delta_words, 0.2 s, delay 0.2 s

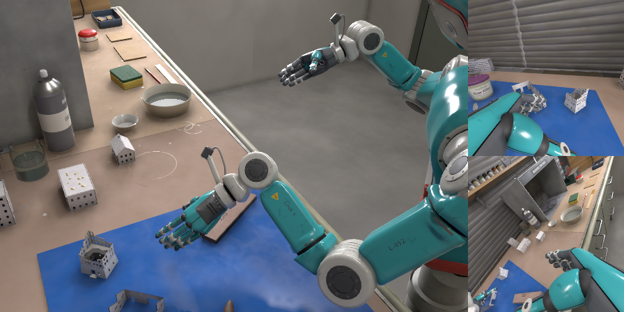R 126 410 867, -59 17 -79, -68 43 60, 63, tips 10 -8 81, 14 69 82, 3 70 83, -8 70 80, -19 69 68. L -97 535 571, -67 66 33, 44 0 90, 63, tips 10 8 81, 14 -69 82, 3 -70 83, -8 -70 80, -19 -69 68. Camera 1515, 0 58 82, 100 0 0

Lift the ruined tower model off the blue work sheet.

R right 0 tipaway 0 L left 14 near 5 ccw 1
